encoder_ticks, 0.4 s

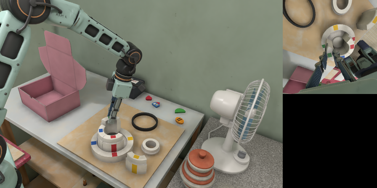R joints -28 33 -25 98 23 67 17, 467 110 129, -23 11 -97, -41 -91 -1, 23. Torso joints 400. Camera 98 -525 711, 53 65 -54, 79 -61 5
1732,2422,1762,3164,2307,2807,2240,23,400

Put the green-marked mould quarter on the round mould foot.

1744,2430,1766,3168,2313,2802,2226,0,400
